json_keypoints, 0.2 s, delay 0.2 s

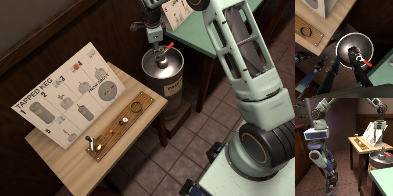R 578 -206 157, 1 0 -100, 80 -61 1, 34. Base. Camera 103 259 894, 41 -30 -86, -74 -66 -12
{"arm": {"points": [577.3, -205.9, 276.9, 556.8, -189.6, 156.8, 599.7, -222.3, 157.1]}, "base": [0.0, 0.0, 0.000]}

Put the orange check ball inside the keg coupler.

{"arm": {"points": [534.4, -123.6, 268.0, 525.2, -94.4, 148.9, 564.3, -131.5, 149.0]}, "base": [-0.1, 0.1, 0.000]}
